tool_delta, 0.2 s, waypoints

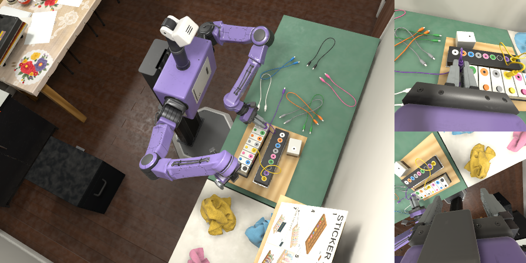R -82 1281 299, 0 100 0, -70 0 -72, 94. L 87 1538 627, 73 55 -41, -49 0 -87, 12. Base. Camera 2490, -15 92 36, 99 17 0

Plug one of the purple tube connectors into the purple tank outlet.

R500499500499500499500 L492500505500498500489 B500500500
